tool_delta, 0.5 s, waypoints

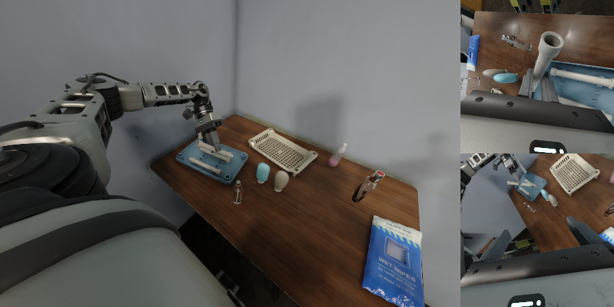R 318 154 111, -54 62 56, 84 34 43, 110. L -54 374 424, 29 76 -58, -67 59 44, 16. Base. Head 39 43. Camera 506, 0 69 73, 100 0 0

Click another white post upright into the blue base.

R500500500 L504482509509507457484 B500500500
